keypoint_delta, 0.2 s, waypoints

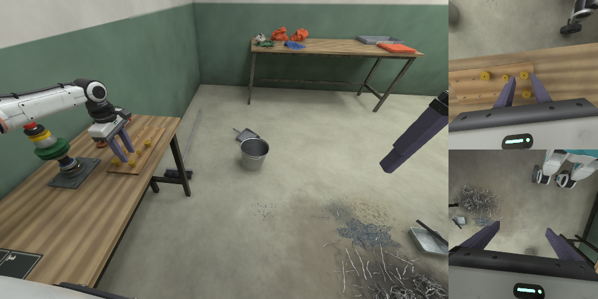R 361 224 179, 0 100 0, -98 0 21, 128. L -378 466 451, 0 100 0, -9 0 -100, 42. Base. Camera 549, 0 70 72, 100 0 0

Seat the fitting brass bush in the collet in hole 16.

L501523498500499500500499500
